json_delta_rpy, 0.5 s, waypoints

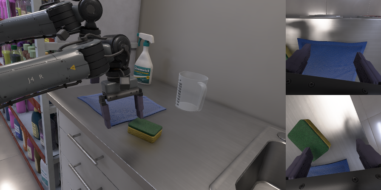R 557 -249 967, 14 -16 -98, -98 10 -16, 94. L 513 -66 1052, 0 0 -100, 0 100 0, 94. Base. Camera 290 -687 1255, 55 74 -37, 82 -56 11

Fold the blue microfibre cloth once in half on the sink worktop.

{"right": {"position": {"x": 2.9, "y": 79.5, "z": 23.6}, "rotation": {"roll": 9.3, "pitch": 8.1, "yaw": 13.7}}, "left": {"position": {"x": 0.1, "y": -0.1, "z": 0.3}}, "base": {"forward": -0.1, "left": 0.2, "turn_left": 0.0}}
